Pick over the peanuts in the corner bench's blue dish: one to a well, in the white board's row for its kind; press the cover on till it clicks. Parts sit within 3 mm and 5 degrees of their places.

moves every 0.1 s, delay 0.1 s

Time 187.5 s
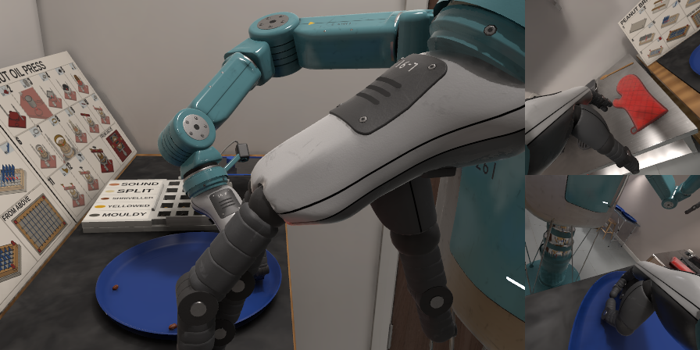C521 R496596399515599506547498412000t518536605i519554607m506543570e509522471 L507540298500600500598500519096t515512623i521394624m504394625e566528249

R500495500
R500494500t500503499i500497499m500501498
R500493500e499493499
R500492500m500500499
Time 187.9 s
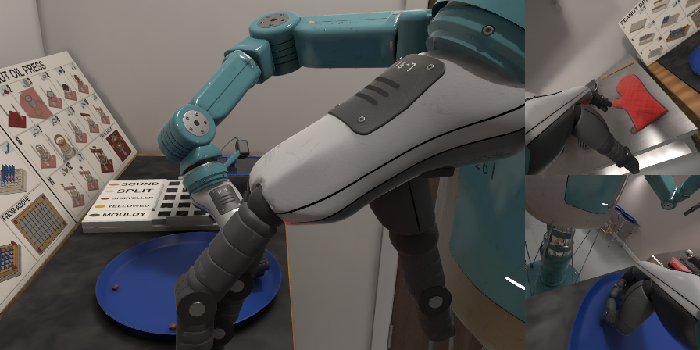C521 R496595399515599506547498412000t518536606i519554608m506544567e509521471 L507540298500600500598500519096t515512623i521394624m504394625e566528249

R500492500
R500492500
hold
Rm500500501
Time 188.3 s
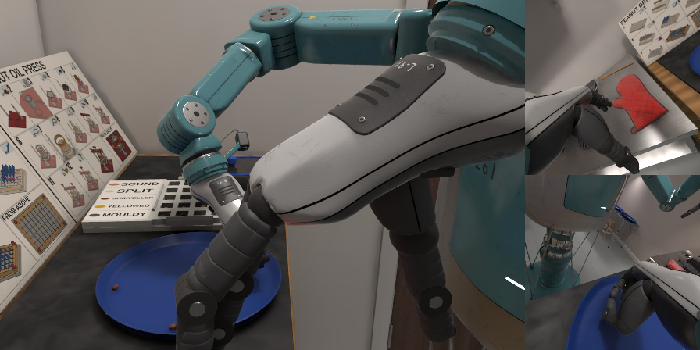C521 R496591399515599506547498412000t517536606i519554608m507544566e509518472 L507540298500600500598500519096t515512623i521394624m504394625e566528249

hold
hold
R499496503
R499493508
R499494514
